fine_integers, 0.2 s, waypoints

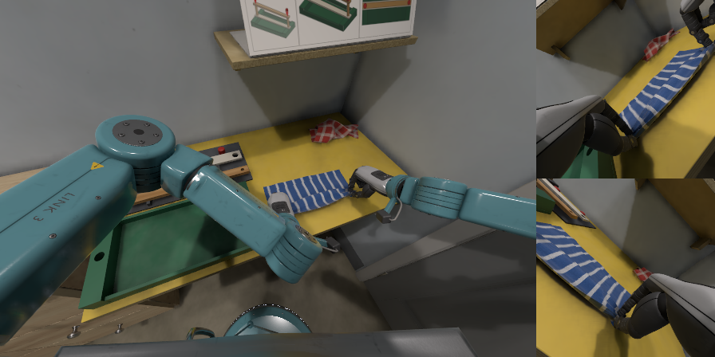R 485 -276 22, 20 5 -98, 94 27 20, 0, tips 14 35 124, 17 53 125, 7 44 65. L 408 -40 22, 21 3 -98, -97 -14 -21, 0, tips 15 -39 125, 16 -57 125, 6 -45 65. Base. Head -2 52. Camera 183 -3 480, 62 -2 -79, -4 -100 0
48461,-27567,2208,18125,24007,2455,0,1429,3544,12419,1676,5263,12524,665,4399,6545,40786,-3998,2219,-22465,19540,-2073,0,1530,-3901,12469,1618,-5704,12548,648,-4480,6477,0,0,0,-355,9076

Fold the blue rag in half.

48524,-27549,2216,18122,24009,2456,2756,1529,1644,12419,1476,7863,12524,664,4268,7115,40854,-3983,2216,-22466,19545,-2072,2778,1530,-1601,12469,1518,-7704,12548,648,-4380,6977,-26,17,0,-347,9057
